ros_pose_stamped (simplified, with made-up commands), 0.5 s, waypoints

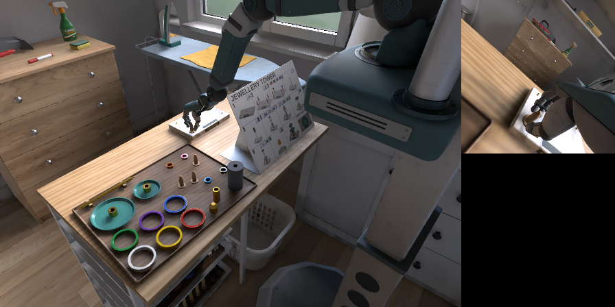R 709 42 874, 11 1 -99, 99 4 11, 21, tips 16 29 125, 24 65 126, 7 65 125. Base. Camera -139 668 1534, 56 -56 -61, -71 -71 0
pose: {position: {x: 0.7088, y: 0.0417, z: 0.8742}, orientation: {x: 0.693, y: 0.719, z: 0.041, w: 0.037}}
gripper: {position: 0.0207}
thumb: {thumb_x: 0.0155, thumb_y: 0.0294, thumb_z: 0.1245}
index: {index_x: 0.0237, index_y: 0.0650, index_z: 0.1256}
middle: {middle_x: 0.0067, middle_y: 0.0651, middle_z: 0.1251}
base: {forward: 0.0000, left: 0.0000, turn_left: 0.000}

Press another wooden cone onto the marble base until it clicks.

pose: {position: {x: 0.6797, y: 0.0995, z: 0.9318}, orientation: {x: 0.659, y: 0.751, z: 0.033, w: 0.029}}
gripper: {position: 0.0209}
thumb: {thumb_x: 0.0158, thumb_y: 0.0293, thumb_z: 0.1237}
index: {index_x: 0.0244, index_y: 0.0655, index_z: 0.1257}
middle: {middle_x: 0.0068, middle_y: 0.0650, middle_z: 0.1251}
